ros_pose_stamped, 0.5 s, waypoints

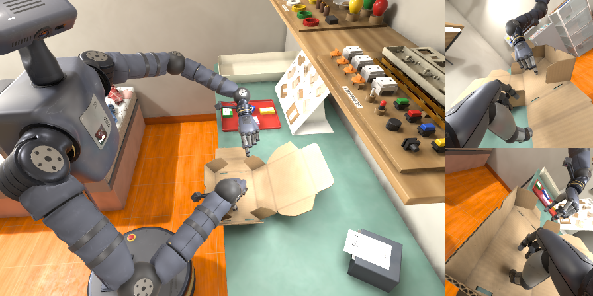R 495 -50 867, 19 0 -98, 6 100 1, 27, tips 13 19 123, 14 77 125, 6 44 73, -10 41 65, -21 39 58. L 560 167 913, 3 -33 -94, -7 94 -33, 44, tips 15 -7 124, 15 -87 125, 6 -44 75, -10 -41 66, -21 -39 60. Base. Camera 449 -629 1664, 2 74 -68, 100 -6 -4
right_pose: {position: {x: 0.4947, y: -0.0497, z: 0.8668}, orientation: {x: 0.028, y: 0.995, z: 0.002, w: 0.097}}
right_gripper: {position: 0.0266}
right_thumb: {thumb_x: 0.0129, thumb_y: 0.0186, thumb_z: 0.1232}
right_index: {index_x: 0.0145, index_y: 0.0766, index_z: 0.1246}
right_middle: {middle_x: 0.0065, middle_y: 0.0437, middle_z: 0.0727}
right_ring: {ring_x: -0.0099, ring_y: 0.0407, ring_z: 0.0651}
right_little: {little_x: -0.0214, little_y: 0.0390, little_z: 0.0585}
left_pose: {position: {x: 0.5599, y: 0.1672, z: 0.9130}, orientation: {x: -0.038, y: 0.985, z: -0.167, w: 0.011}}
left_gripper: {position: 0.0438}
left_thumb: {thumb_x: 0.0150, thumb_y: -0.0066, thumb_z: 0.1243}
left_index: {index_x: 0.0153, index_y: -0.0870, index_z: 0.1252}
left_middle: {middle_x: 0.0063, middle_y: -0.0437, middle_z: 0.0748}
left_ring: {ring_x: -0.0096, ring_y: -0.0405, ring_z: 0.0662}
left_little: {little_x: -0.0213, little_y: -0.0389, little_z: 0.0600}
base: {forward: 0.0000, left: 0.0000, turn_left: 0.000}

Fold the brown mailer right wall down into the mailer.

right_pose: {position: {x: 0.4941, y: -0.0542, z: 0.8493}, orientation: {x: 0.027, y: 0.996, z: -0.003, w: 0.088}}
right_gripper: {position: 0.0346}
right_thumb: {thumb_x: 0.0145, thumb_y: 0.0125, thumb_z: 0.1243}
right_index: {index_x: 0.0150, index_y: 0.0814, index_z: 0.1253}
right_middle: {middle_x: 0.0065, middle_y: 0.0437, middle_z: 0.0728}
right_ring: {ring_x: -0.0099, ring_y: 0.0407, ring_z: 0.0653}
right_little: {little_x: -0.0211, little_y: 0.0390, little_z: 0.0585}
left_pose: {position: {x: 0.5514, y: 0.1694, z: 0.9107}, orientation: {x: -0.071, y: 0.949, z: -0.289, w: -0.109}}
left_gripper: {position: 0.0447}
left_thumb: {thumb_x: 0.0148, thumb_y: -0.0071, thumb_z: 0.1243}
left_index: {index_x: 0.0153, index_y: -0.0873, index_z: 0.1252}
left_middle: {middle_x: 0.0063, middle_y: -0.0437, middle_z: 0.0751}
left_ring: {ring_x: -0.0097, ring_y: -0.0407, ring_z: 0.0662}
left_little: {little_x: -0.0214, little_y: -0.0390, little_z: 0.0585}
base: {forward: -0.0005, left: 0.0000, turn_left: 0.000}
